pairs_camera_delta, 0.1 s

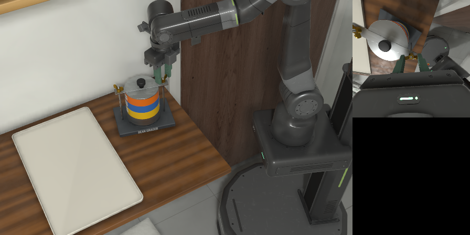R -41 -130 1455, 1 69 73, 67 -54 51, 34. Base. Camera 1140, -1 -69 -73

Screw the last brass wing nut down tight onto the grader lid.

position x=+0 y=+1 z=+1 rotation rx=+0.0 ry=+0.0 rz=+0.0 grip=-34 | base forward=+0 left=+0 turn_left=+0.0
